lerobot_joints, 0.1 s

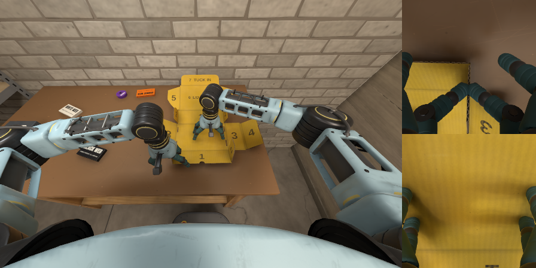R joints 75 19 -87 85 76 -86 -26, 479 -36 884, 0 0 -100, -2 100 0, 112, tips 18 -66 131, 19 66 131, -19 66 131, -19 -66 131. L joints 69 48 -79 133 77 -94 -5, 324 114 940, 0 -4 -100, -2 100 -4, 87, tips 19 37 131, 19 -66 131, -19 -7 130, -19 5 129. Torso joints 712. Base. Head 0 55. Camera 121 0 1401, 57 0 -82, 0 -100 0
{"right_j1.pos": 74.8, "right_j2.pos": 19.3, "right_j3.pos": -87.5, "right_j4.pos": 84.5, "right_j5.pos": 75.9, "right_j6.pos": -86.1, "right_j7.pos": -26.0, "right_grip.pos": 100, "right_thumb_x.pos": 18.5, "right_thumb_y.pos": -66.0, "right_thumb_z.pos": 130.7, "right_index_x.pos": 18.6, "right_index_y.pos": 66.4, "right_index_z.pos": 130.6, "right_middle_x.pos": -18.6, "right_middle_y.pos": 66.2, "right_middle_z.pos": 130.6, "right_ring_x.pos": -18.6, "right_ring_y.pos": -66.0, "right_ring_z.pos": 130.7, "left_j1.pos": 69.1, "left_j2.pos": 47.7, "left_j3.pos": -78.6, "left_j4.pos": 133.3, "left_j5.pos": 77.4, "left_j6.pos": -94.1, "left_j7.pos": -5.5, "left_grip.pos": 78, "left_thumb_x.pos": 18.6, "left_thumb_y.pos": 37.2, "left_thumb_z.pos": 130.7, "left_index_x.pos": 18.6, "left_index_y.pos": -65.8, "left_index_z.pos": 131.2, "left_middle_x.pos": -18.6, "left_middle_y.pos": -6.6, "left_middle_z.pos": 129.8, "left_ring_x.pos": -18.6, "left_ring_y.pos": 5.5, "left_ring_z.pos": 129.2, "t1.pos": 712.0, "forward.pos": 0.0, "left.pos": 0.0, "turn_left.pos": 0.0, "pan.pos": -0.1, "tilt.pos": 55.2}

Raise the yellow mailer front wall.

{"right_j1.pos": 74.0, "right_j2.pos": 18.9, "right_j3.pos": -88.0, "right_j4.pos": 83.3, "right_j5.pos": 75.6, "right_j6.pos": -85.3, "right_j7.pos": -26.7, "right_grip.pos": 90, "right_thumb_x.pos": 18.5, "right_thumb_y.pos": -61.8, "right_thumb_z.pos": 133.0, "right_index_x.pos": 18.6, "right_index_y.pos": 60.4, "right_index_z.pos": 133.6, "right_middle_x.pos": -18.6, "right_middle_y.pos": 60.9, "right_middle_z.pos": 133.2, "right_ring_x.pos": -18.6, "right_ring_y.pos": -59.5, "right_ring_z.pos": 133.6, "left_j1.pos": 70.5, "left_j2.pos": 47.8, "left_j3.pos": -75.9, "left_j4.pos": 128.8, "left_j5.pos": 80.2, "left_j6.pos": -93.3, "left_j7.pos": -10.2, "left_grip.pos": 77, "left_thumb_x.pos": 18.6, "left_thumb_y.pos": 37.0, "left_thumb_z.pos": 130.6, "left_index_x.pos": 18.6, "left_index_y.pos": -65.8, "left_index_z.pos": 131.3, "left_middle_x.pos": -18.6, "left_middle_y.pos": 1.4, "left_middle_z.pos": 126.8, "left_ring_x.pos": -18.6, "left_ring_y.pos": -2.0, "left_ring_z.pos": 125.6, "t1.pos": 711.2, "forward.pos": 0.0, "left.pos": 0.0, "turn_left.pos": 0.0, "pan.pos": -0.3, "tilt.pos": 55.1}
